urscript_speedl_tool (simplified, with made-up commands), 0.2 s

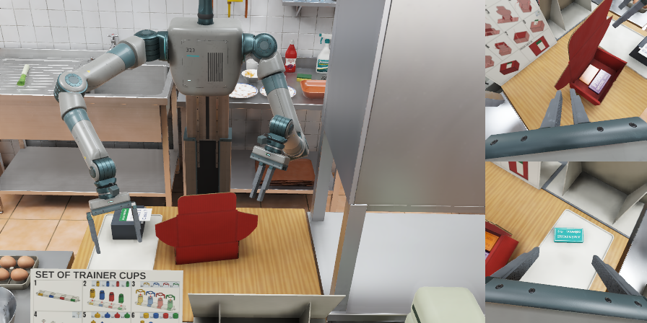R -379 1136 1287, 20 90 -40, -90 1 -43, 128. L 83 1023 1427, -30 85 -44, -82 0 57, 19. Base. Camera 1264, 2 53 85, 100 -3 0

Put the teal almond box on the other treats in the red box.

right: speedl(in_tool([0.158, 0.018, 0.130, 0.12, 0.10, -0.30]), a=5)
right: rq_move(0)
left: speedl(in_tool([0.000, -0.003, 0.002, 0.00, 0.00, 0.00]), a=5)
left: rq_move(216)
set_base([0.000, 0.000, 0.00])
